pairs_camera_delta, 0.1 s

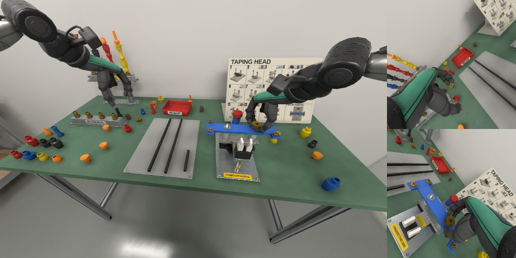R 201 -15 407, 4 77 64, -32 -60 73, 34, tips 15 22 124, 24 70 126, 6 71 125, -10 41 62, -22 40 55. L -245 -106 429, 1 77 64, -29 62 -73, 56, tips 15 -11 125, 24 -82 126, 6 -82 125, -10 -40 66, -22 -39 59. Base. Head 7 31. Camera 409, -2 -76 -65

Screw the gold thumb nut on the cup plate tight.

R: position x=+0 y=-1 z=+1 rotation rx=-0.5 ry=-18.9 rz=-14.9 grip=-1 thumb thumb_x=+0 thumb_y=+0 thumb_z=+0 index index_x=+0 index_y=+0 index_z=+0 middle middle_x=+1 middle_y=+0 middle_z=+0 ring ring_x=+0 ring_y=+0 ring_z=+2 little little_x=+1 little_y=-2 little_z=+2 | L: position x=+0 y=+0 z=+1 thumb thumb_x=+0 thumb_y=+0 thumb_z=+0 index index_x=+0 index_y=+0 index_z=+0 middle middle_x=+0 middle_y=+0 middle_z=+0 ring ring_x=+0 ring_y=+0 ring_z=+0 little little_x=+0 little_y=+0 little_z=+0 | base forward=+0 left=+0 turn_left=+0.0
